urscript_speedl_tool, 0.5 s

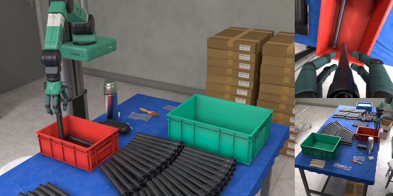R -428 700 1544, 0 100 0, -27 0 -96, 37, tips 19 -27 146, 18 26 146, -18 25 146, -18 -26 146. Camera 1642, -1 39 92, 100 3 0

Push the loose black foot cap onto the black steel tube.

speedl(in_tool([0.000, 0.000, 0.044, 0.00, 0.00, 0.00]), a=5)
rq_move(163)
set_thumb([0.000, -0.002, -0.001])
set_index([0.000, 0.000, 0.000])
set_middle([0.000, 0.000, 0.000])
set_ring([0.000, 0.000, 0.000])
